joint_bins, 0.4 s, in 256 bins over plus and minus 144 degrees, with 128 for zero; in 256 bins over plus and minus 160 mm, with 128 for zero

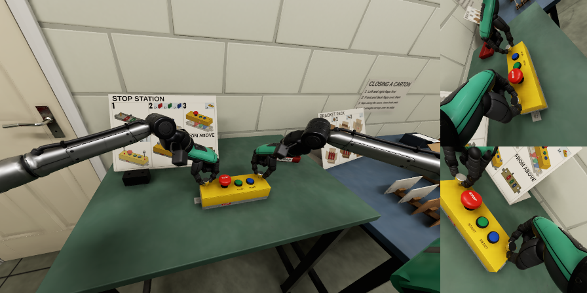R joints 83 93 -73 126 79 -56 21, 451 -318 958, -1 0 -100, 96 27 -1, 6, tips 13 32 124, 20 62 125, 6 44 65, -10 41 57, -21 40 52. L joints 95 16 -84 86 97 -59 -17, 475 -128 961, 0 0 -100, -9 100 0, 6, tips 15 -32 124, 16 -62 125, 6 -43 65, -10 -41 57, -21 -40 52. Torso joints 226. Base. Camera 152 -33 1298, 78 -33 -53, -36 -93 5

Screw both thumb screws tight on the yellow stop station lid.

129 118 128 132 109 102 175 0 129 128 128 128 128 128 128 128 127 128 129 127 127 129 128 128 114 131 102 143 105 81 0 129 128 128 128 128 128 128 127 127 127 127 127 128 127 127 128 128 128 128
